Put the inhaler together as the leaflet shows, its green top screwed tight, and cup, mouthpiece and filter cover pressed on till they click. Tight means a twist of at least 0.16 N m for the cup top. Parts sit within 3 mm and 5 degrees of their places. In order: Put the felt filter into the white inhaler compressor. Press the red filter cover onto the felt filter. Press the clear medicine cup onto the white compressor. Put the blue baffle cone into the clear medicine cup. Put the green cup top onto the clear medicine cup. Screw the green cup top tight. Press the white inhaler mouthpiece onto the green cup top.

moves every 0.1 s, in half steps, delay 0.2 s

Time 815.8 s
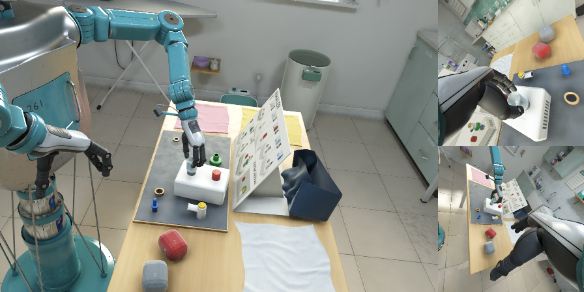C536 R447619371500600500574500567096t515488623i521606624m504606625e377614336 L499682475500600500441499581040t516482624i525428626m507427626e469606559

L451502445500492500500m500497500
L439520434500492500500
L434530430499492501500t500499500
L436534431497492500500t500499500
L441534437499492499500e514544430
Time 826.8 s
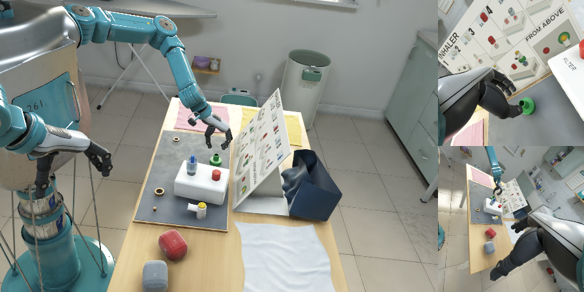C536 R447619371500600500574500567096t515488623i521606624m504606625e378615336 L522696514500600500401500485034t515478625i523428625m506428625e463614565

hold
hold
hold
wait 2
L500512500501498501500
L500526500
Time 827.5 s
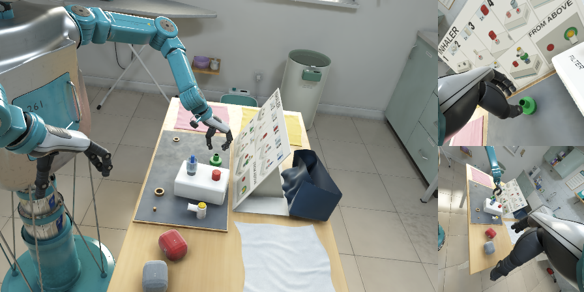C536 R447619371500600500574500567096t515488623i521606624m504606625e378615336 L522697514500600500401500483034t515478625i523428625m506428625e463614565

L500536500
L500540500
L500538500
L500530500
L500516500
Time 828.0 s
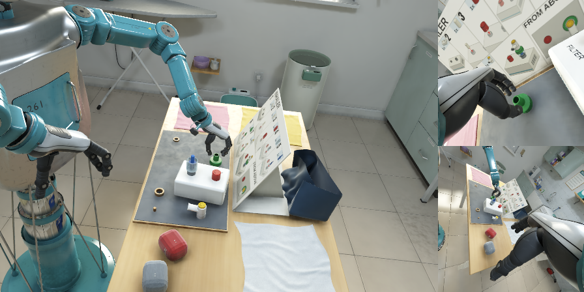C536 R447619371500600500574500567096t515488623i521606624m504606625e378615336 L522706514499600500402499482034t515478625i523428625m506428625e464619562

L500506500
hold
hold
Lt501496500i500502500m500502500
Lt501494500i500504500m500505500
Li500504500
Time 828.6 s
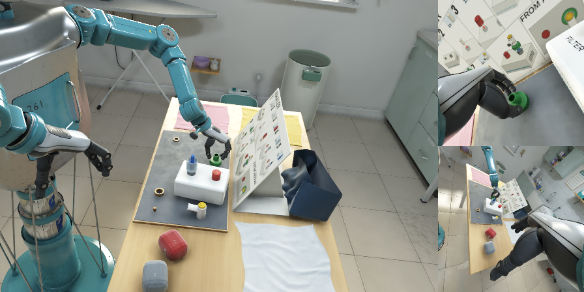C536 R447619371500600500574500567096t515488623i521606624m504606625e378614336 L522708514500600500402500482033t515477625i523429625m506429625e464620561

Lt500495500i500504500m500505500
Lt500495500i500504500m500505500
Li500504500m500505500
Lt500496500i500504500m500505500
Lt499500500i500504500m501500500
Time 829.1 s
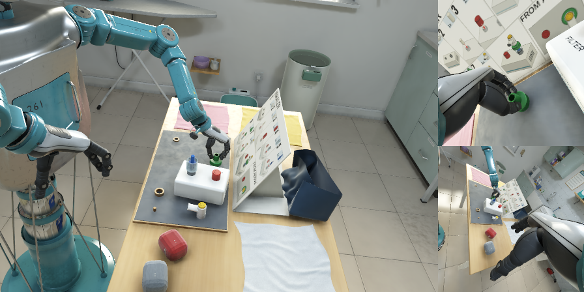C536 R447619371500600500574500567096t515488623i521606624m504606625e378614336 L522708514500600500402500482018t516469625i523436625m506437625e464620561

Li500504500
Lt500497499i501500500m500502499
Lt501489497i500502499m499506498
Lt502483495i499505498m499508497
Lt502483495i498507498m499508497
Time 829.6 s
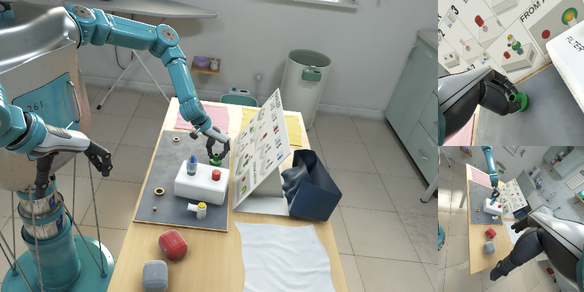C536 R447619371500600500574500567096t515488623i521606624m504606625e378615336 L522708514500600500402500482016t515468624i524438625m507438625e464620561

L500494500t501487496i499506498m500507497
L500486500
L500474500
L500466497t500487496
L497452494
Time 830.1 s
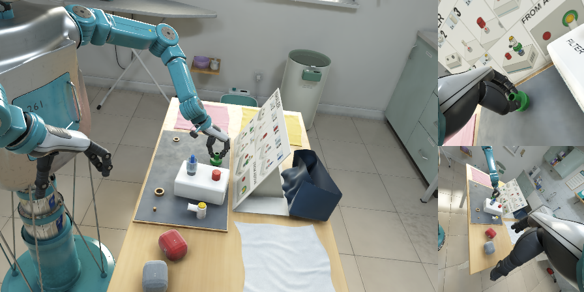C536 R447619371500600500574500567096t515488623i521606624m504606625e378615336 L522705514500600500402500482014t516467624i524438625m507438625e464618562

L493438490500502500500m499508497
L487422474500504500500t500486495e500464514
L477414458500506500500i499507498e503464509
L468416442500508500500t501484495m500509497e509472497
L460422431501508501500t501483494i498508497
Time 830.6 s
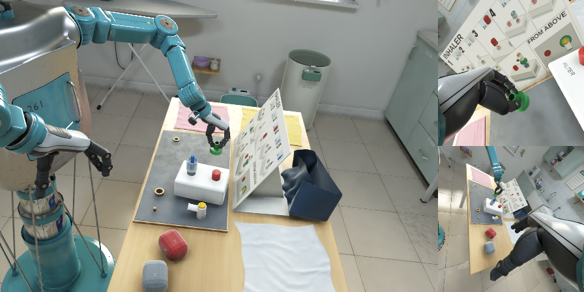C536 R447619371500600500574500567096t515488623i521606624m504606625e378614336 L519688509500600500401500485013t516467624i524438625m506438625e464611566

L456432421500506503500m500509496
L455440416500506503500
L453448418500506500500
L453456418500506500500e533490445
L459474426500506500500
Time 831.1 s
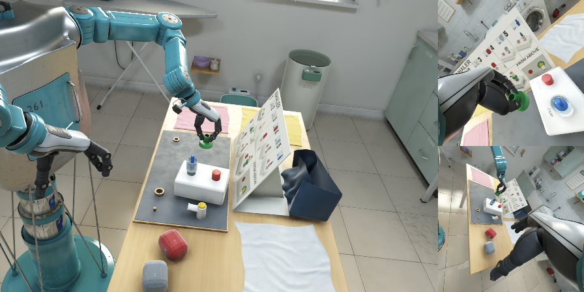C536 R447619371500600500574500567096t515488623i521606624m504606625e378615336 L508670489500600500400500491013t516467624i523438625m506438625e470608558

L467488438500508500500
L477506461
L489516480
L497514494500502500500
L499506499
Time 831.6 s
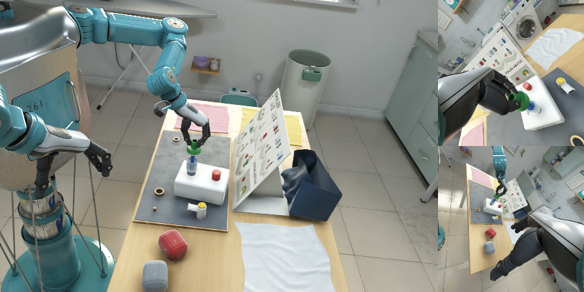C536 R447619371500600500574500567096t515488623i521606624m504606625e377614336 L500668475500600500400500495013t516467624i523438625m506438625e475609547

hold
hold
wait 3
L500502500
L500504503
L500508503t500483494
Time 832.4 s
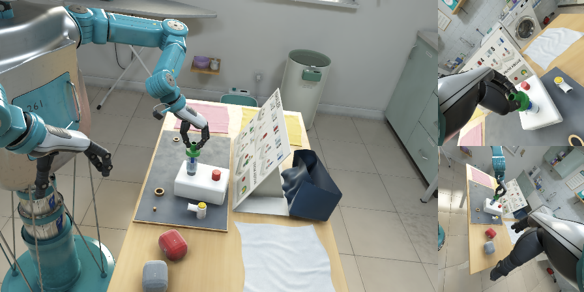C536 R447619371500600500574500567096t515488623i521606624m504606625e377614336 L500669475500600500400500496013t516467624i523438625m506438625e475609547

L499510501
L500512500
L501512499
L500510500
L500510500
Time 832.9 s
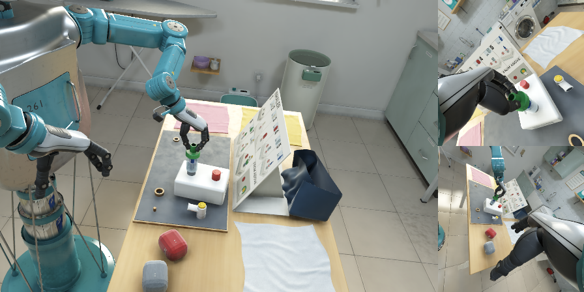C536 R447619371500600500574500567096t515488623i521606624m504606625e377614336 L500671476500600500400500496013t516467624i523438625m506438625e474611547

L500512500
L500512500
L500512500
L500512500
L500512500
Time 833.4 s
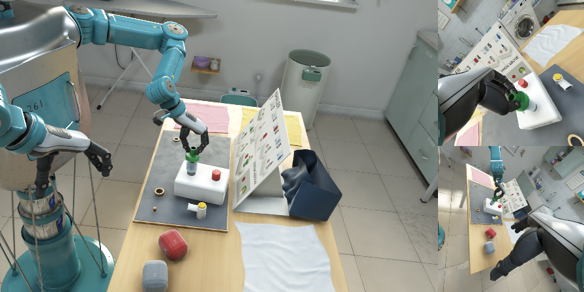C536 R447619371500600500574500567096t515488623i521606624m504606625e377614336 L500675476500600500400500496013t516467624i523438625m506438625e474612547

L500510500
L500512500
L500512500e502498496
hold
hold
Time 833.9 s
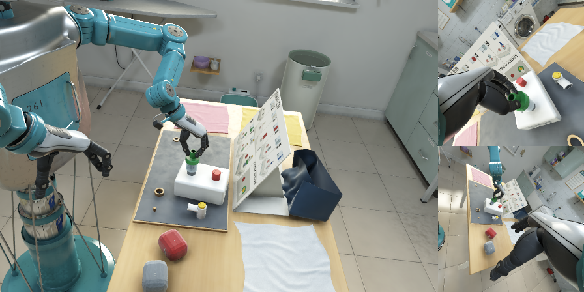C536 R447619371500600500574500567096t515488623i521606624m504606625e377614336 L500678475500600500400500496013t516467624i523438625m506439625e474613546

hold
L501502501500526500500
L501502501501556501500
L500502503501584501500
L501502501499600501500t498483495i499508498e471470566
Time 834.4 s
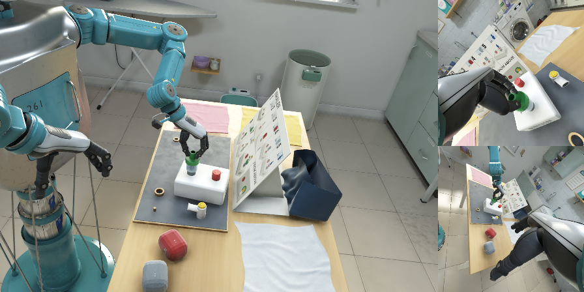C536 R447619371500600500574500567096t515488623i521606624m504606625e377614336 L500678475500600501401500515013t516467624i523438625m506439625e473611551

L501502501499600501500
L501502501499590501500e489462527
L501502501499582501500
L501502501500572500500
L501502501499562499500
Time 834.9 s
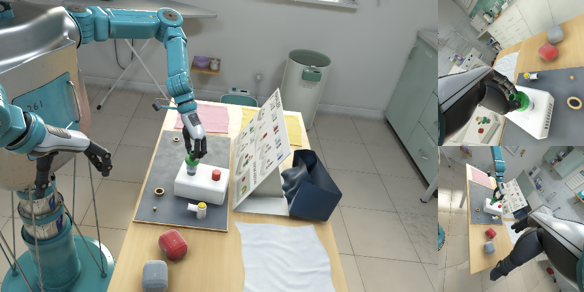C536 R447619371500600500574500567096t515488623i521606624m504606625e377615336 L500678476499600501451499587013t515467625i524438625m506439625e468603560

L503502500500558500500
L504502499500562500500e508520485
L504502499500570500500e506546483
L503502500499578501500
L501502499499588501500
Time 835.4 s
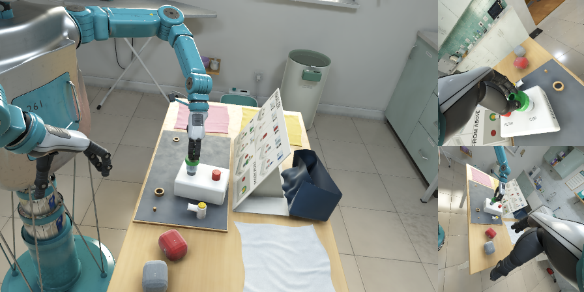C536 R446618371500600500574500567096t515488623i521606624m504606625e377614336 L500678476501600501500499600013t515467625i524438625m506439625e470605557

L503502497499600501500
L502502496500610500500
L502502496500614500500
L500502497500614500500e525504389
L499502496500612500500e519492386
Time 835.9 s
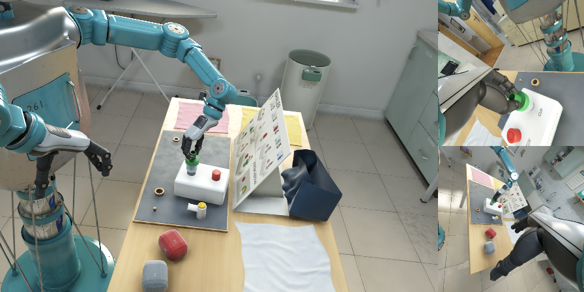C536 R447618371500600500574500567096t515488623i521606624m504606625e378615336 L501678476501600500579499561013t515467625i524438625m506439625e477612538

L499502496500602500500
L499502496503584500500
L499502496503554500500
L499502496500524500500
L497502497500508500500
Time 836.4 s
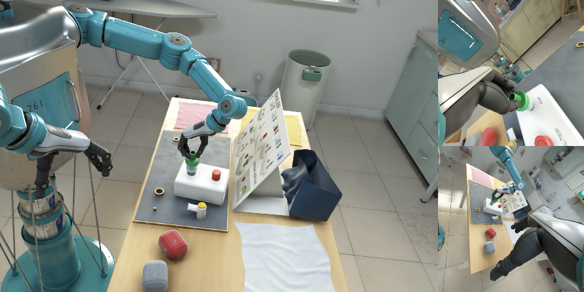C536 R447619371500600500574500567096t515488623i521606624m504606625e377614336 L501678475500600500599500486013t515467625i524438625m506439625e479611517

hold
hold
L500500500
hold
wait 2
L499500499500498500500t499486496i499507498m500507498
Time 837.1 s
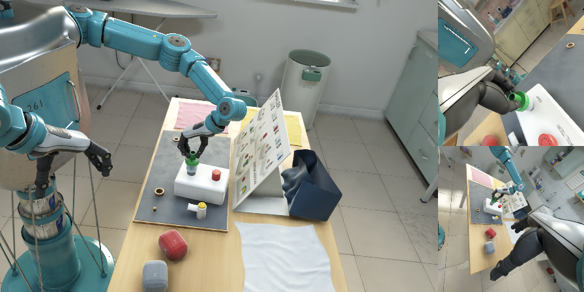C536 R447619371500600500574500567096t515488623i521606624m504606625e377614336 L501678475500600500599500483013t515467625i524438625m506439625e479611516

L497500497500496500500t500495498i499503499m500503499
L497500497500496500500t500501500i500499500m500499500
L500500497500492500500t500501500
L500500497500476500500t500501500i500498500m500498500
L500500500500456500500t499501500i500498500m500497500
L499500501500428500500t499505500i500495500m500495500
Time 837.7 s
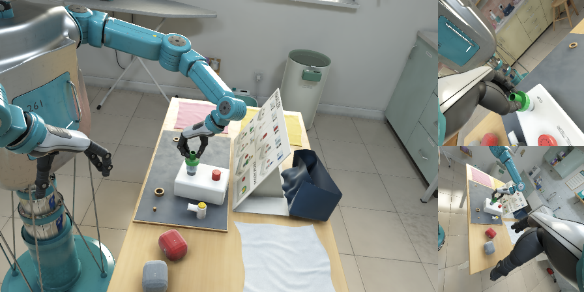C536 R447619371500600500574500567096t515488623i521606624m504606625e377614336 L501678475500600500599500489017t516469625i524437625m506437625e479611518

L499500501500404500500t499512499i500489500m500490500e493500589
L500500503500392500500t500515499i500485500m500485500
L500500503500390500500t500515499i500485500m500485500
L499500501499390499500i500492500m500491500e470488605
L499500501497390500500t500504500
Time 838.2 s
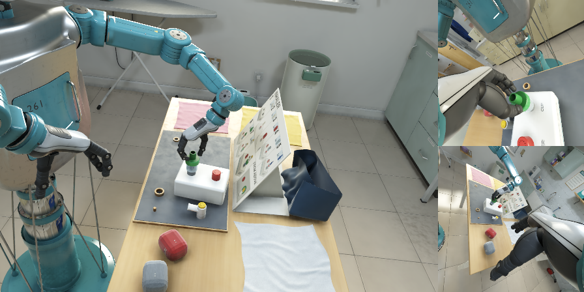C536 R447619371500600500574500567096t515488623i521606624m504606625e377614336 L500678475501600501579499562044t515482624i524423625m506424625e476612540

L500498503497400500500
L501500501499412499500e477470554
L500500500499420499500
L499500499499428501500
L497500500499434501500
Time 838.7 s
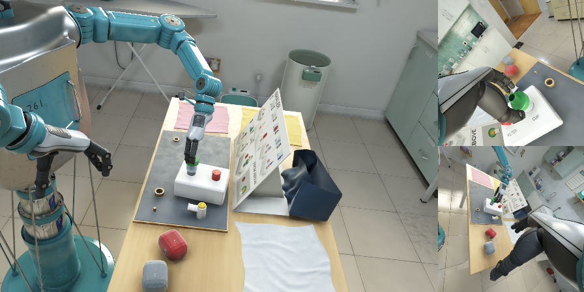C536 R447619371500600500574500567096t515488623i521606624m504606625e377614336 L501678476501600502500498600056t515489624i524418625m506418625e470605558

L497500500499434501500e487516518
L499504499500428500500e484546515
L501510499500420500500e487560504
L503512500499410499500e496558484
L503516500500400497500e510552464
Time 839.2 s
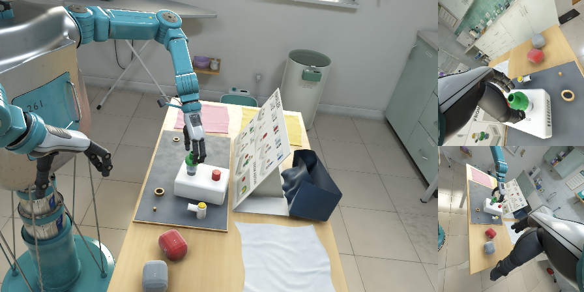C536 R447618371500600500574500567096t515488623i521606624m504606625e377614336 L500679475499600501441498580056t515489624i524418625m506418625e467611561

L503516500500396497500e519548441
L501514499500404497500e521544434
L500512500501424499500e518534440
L500508500501458499500
hold
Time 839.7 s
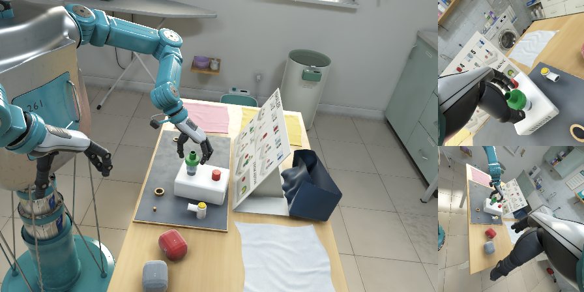C536 R447619371500600500574500567096t515488623i521606624m504606625e377614336 L500682475499600499400500507056t515489624i524418625m506418625e470623549

hold
L500502500501502501500t500497500i500502500m500502500
L500502500501504501500t500494500i500505500m500505500
L500500500500506500500t500494500i500505500
L500500500500510500500i500505500m500505500
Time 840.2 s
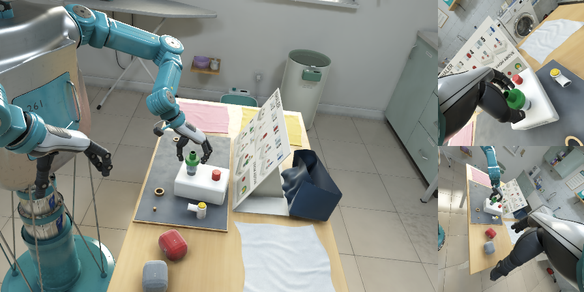C536 R447619371500600500574500567096t515488623i521606624m504606625e377614336 L500683475499600500400499496053t515487624i524419625m506419625e470624547

L500500500500530500500t500496500i500505500m500505500
L500500500500554500500i500505500m500505500
L500502503500582500500t500501500i500505500m500499500
L499502501500598500500t500495500i500502500m500502500
L499502501499598501500t501485498i499506499m500507498e487456542
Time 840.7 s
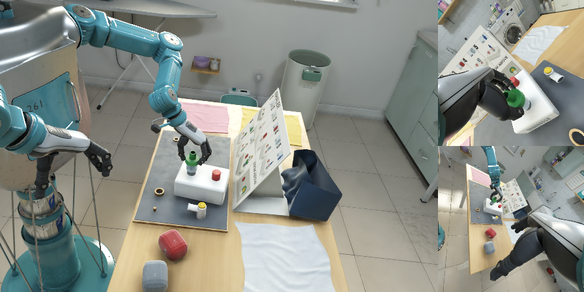C536 R447619371500600500574500567096t515488623i521606624m504606625e377614336 L500683475500600500403499526042t515483624i524426625m506425625e468620555

L497500500500590503500t502475494i498511497m500512496
L500500500499580501500t502475493i498513497m500513496e507456504
L500500500499572501500t502474493i499515497m500515496
L500500500500568500500m500514496
L500500500500566500500
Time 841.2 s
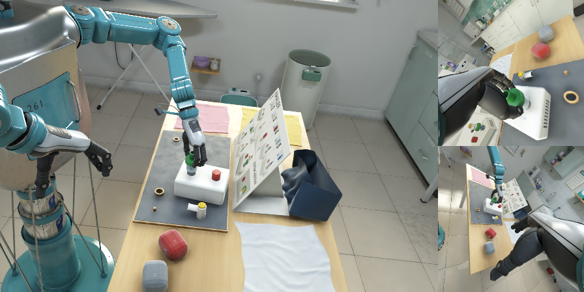C536 R447619371500600500574500567096t515488623i521606624m504606625e377614336 L500684475499600501453499588039t515480624i524426625m506426625e468609560

L500500500500568500500
L500500500500574500500
L500500500500580500500e520516457
L500500500500592500500
L500500500500604500500
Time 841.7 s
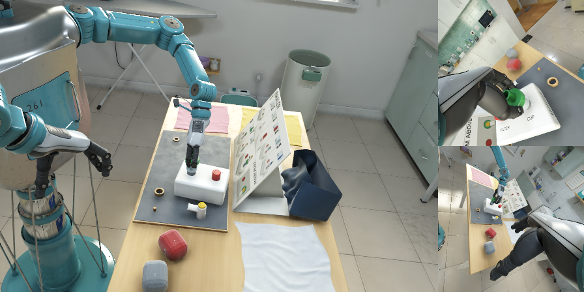C536 R447619371500600500574500567096t515488623i521606624m504606625e377614336 L500684475500600501515499599038t515480624i525427625m506426625e471611553

L499500499500610500500
L499500499500612500500e529504391
L499500499500612500500
L499500499501608499500
L499498499501592499500
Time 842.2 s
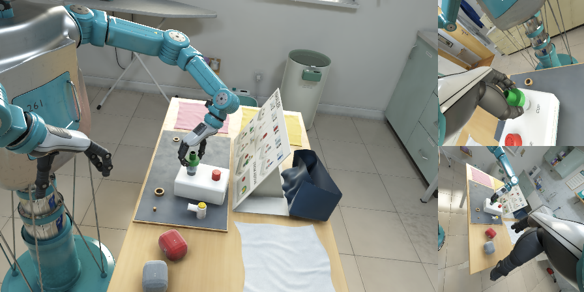C536 R447619371500600500574500567096t515488623i521606624m504606625e377614336 L500684475500600500589500545038t515480624i525427625m506426625e478615528

L500498500501572499500
L500498500501542499500
hold
hold
hold
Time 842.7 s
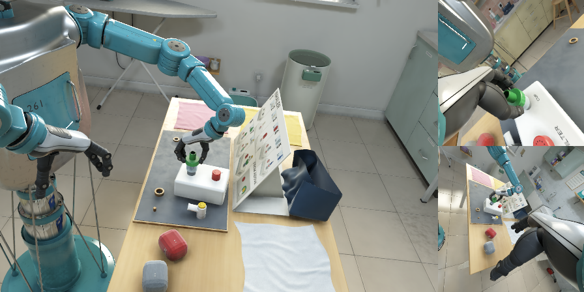C536 R447619371500600500574500567096t515488623i521606624m504606625e377614336 L500684475500600499599500484038t516481624i525427625m506427625e478615516

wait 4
Lt500486498i499507499m500506499
L500498500500498500500t500501500i500501500m500501500
L500498500500496500500i500499500m500499500e501492501
L500498500500492500500t500501500i500498500m500499500
L500498500500476500500t500501500i500498500m500498500
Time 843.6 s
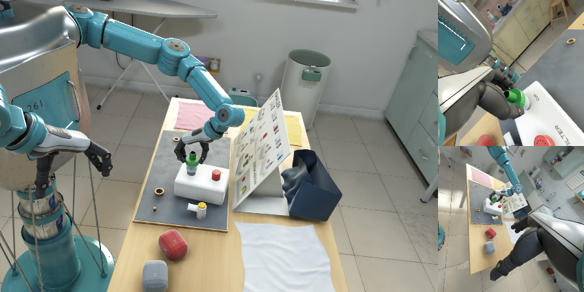C536 R447619371500600500574500567096t515488623i521606624m504606625e377614336 L500684475501600500599499485042t516483625i525426626m506425626e479614516

L500498500500456500500t500502500i500498500m500498500
L501500501500428500500t500507500i499493500m500492500
L499502501500404500500t500506500m500494500e494502588
L499502501500392500500t500504500
L500500500499388501500
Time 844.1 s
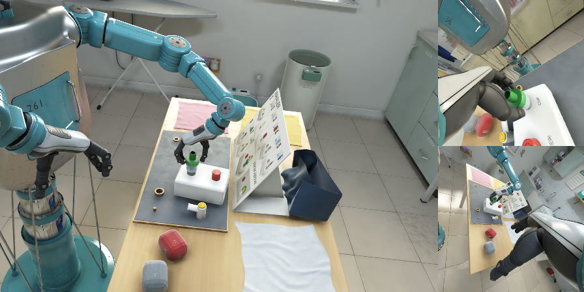C536 R447619371500600500574500567096t515488623i521606624m504606625e377614336 L500683475501600501594499535054t516488625i524419626m506418626e478614528

L501498501497388500500e472488605
L501498501497392500500
L499500501497402500500t500499500
L499502501500414500500e480472552
L500500500500422500500
